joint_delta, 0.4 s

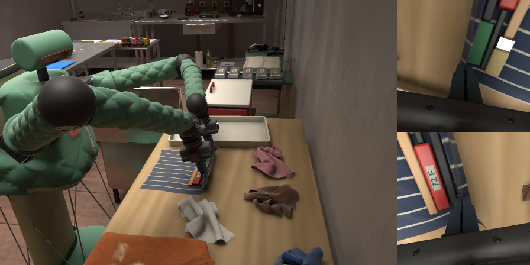R joints -51 143 45 122 91 -56 -7, 695 -159 55, 26 -2 -96, 96 -10 26, 2. L joints 96 35 -95 116 -101 83 -13, 712 30 56, 27 -3 -96, -96 9 -27, 2. Torso joints 508. Base. Camera 799 -1165 746, -10 88 -46, 99 9 -4

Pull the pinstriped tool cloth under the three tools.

R492481515575327469639499 L503517485574382488571499 T499 B500500500
